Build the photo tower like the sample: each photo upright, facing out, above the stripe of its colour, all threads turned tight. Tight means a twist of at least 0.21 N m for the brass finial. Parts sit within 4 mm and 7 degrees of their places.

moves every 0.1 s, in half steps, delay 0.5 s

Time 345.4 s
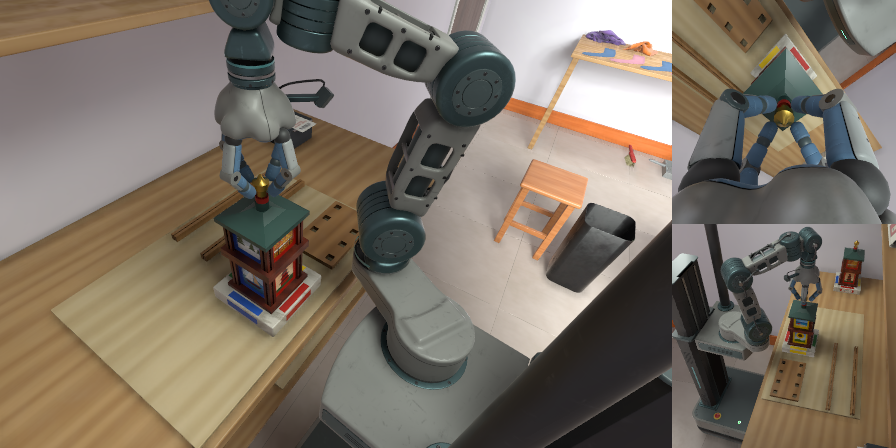C543 R478587366500600500465500406034t500473657i527500657m500526657r473500657e547542367

R500500500500392500500
R501500502500392500500
R501500502500398500500
R500500500500434500500
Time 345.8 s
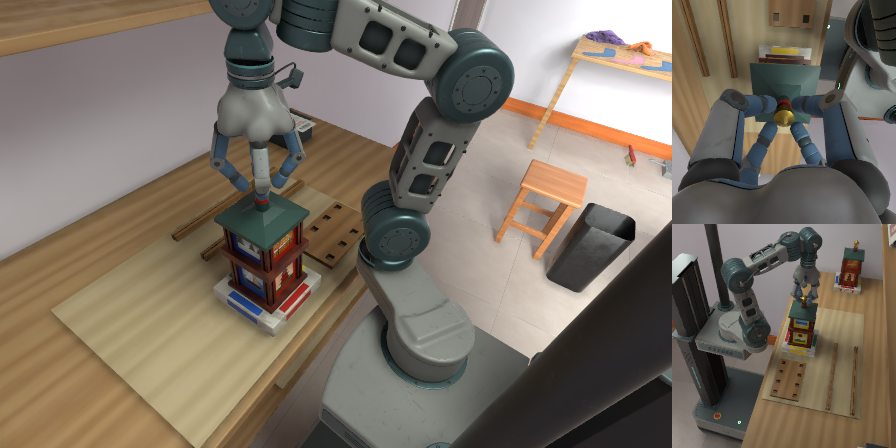C543 R478587366500600500543500409034t500473657i527500657m500526657r473500657e547542368

hold
hold
hold
hold
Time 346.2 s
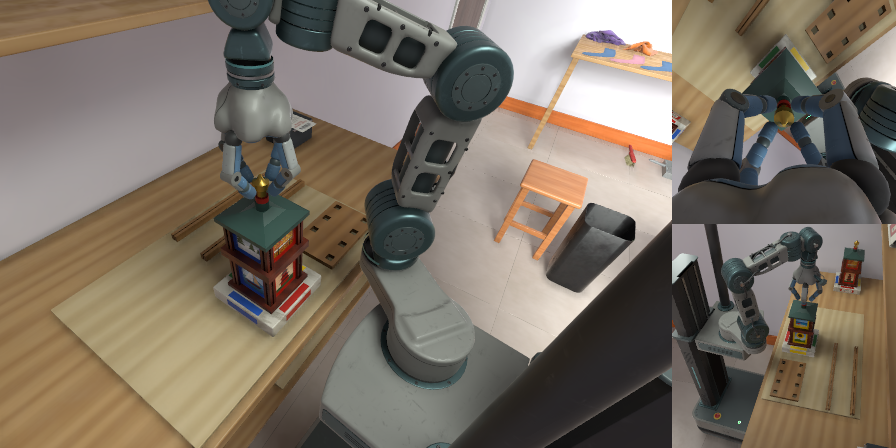C543 R478587366501600500594500465034t500473657i527500657m500526657r473500657e547541369

hold
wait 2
Rt500505500i496500500m500496500r505500500
hold
R500502500500502500500t500505500i496500500m500496500r505500500
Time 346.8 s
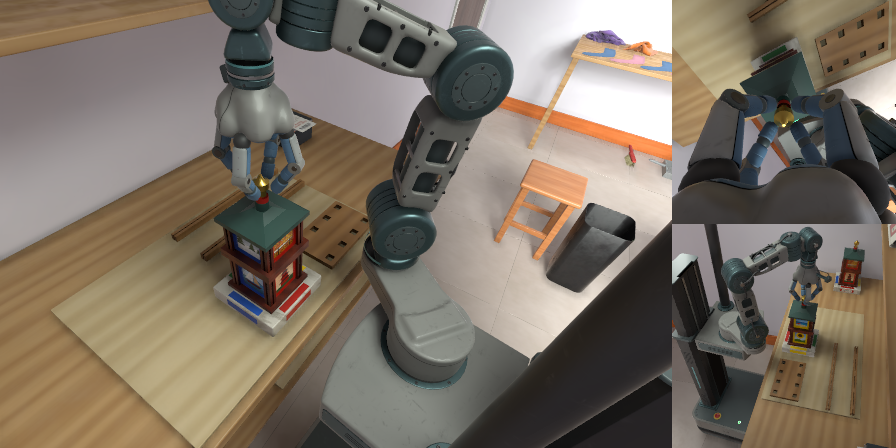C543 R478587366500600500597500475034t500473657i527500657m500526657r473500657e547541369

Rt500505500i495500500m500496500r505500500
R500500500500502500500t500501500m500496500r501500500
R500500500500510500500i499500500m500499500r502500500
R500500500500544500500t500508496i489500495m500489495r513500494
R500500500500580500500t500515492i479500488m500479488r523500487
R500500500500600500500t500516492i478500488m500478488r524500487
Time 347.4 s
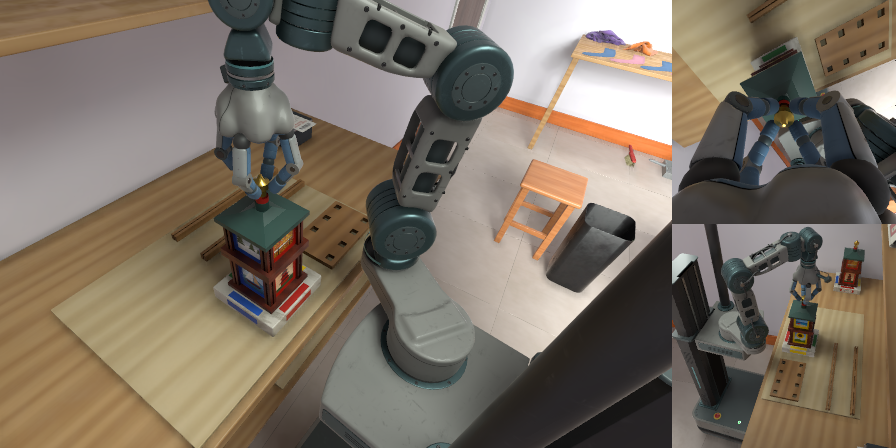C543 R478587366500600500597500474026t500478658i523500657m500523657r478500658e547541369

R500500500500608500500t500516491i476500486m500476486r525500485
R500498500500610500500t500518491i474500485m500474485r527500484
R500498500500610500500t500518490i473500483m500473483r529500482
R500498500500608500500m500473484r528500483e503500501
